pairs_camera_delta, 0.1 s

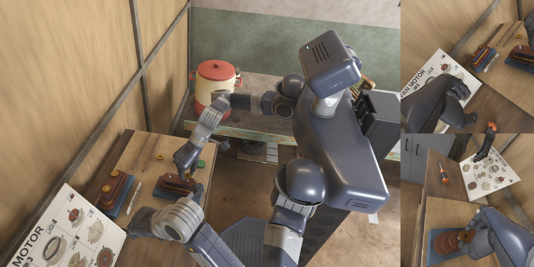R -47 155 964, -5 72 69, -73 45 -52, 12, tips 15 29 124, 15 66 125, 7 45 62, -10 42 56, -22 42 51. L -131 272 719, -3 72 69, 86 38 -35, 40, tips 15 -19 124, 21 -74 126, 4 -74 126, -12 -75 122, -27 -76 110. Base. Camera 912, 4 -72 -69

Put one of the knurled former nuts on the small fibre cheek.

R: position x=+0 y=+3 z=+3 grip=-12 thumb thumb_x=+1 thumb_y=+12 thumb_z=-4 index index_x=+2 index_y=-13 index_z=-4 middle middle_x=+0 middle_y=+0 middle_z=+0 ring ring_x=+0 ring_y=+0 ring_z=+0 little little_x=+1 little_y=+0 little_z=+0 | L: grip=+1 thumb thumb_x=+0 thumb_y=+1 thumb_z=+0 index index_x=+0 index_y=-1 index_z=+0 middle middle_x=+0 middle_y=+0 middle_z=+0 ring ring_x=+0 ring_y=+0 ring_z=+0 little little_x=+0 little_y=+0 little_z=+0 | base forward=+0 left=+0 turn_left=+0.0
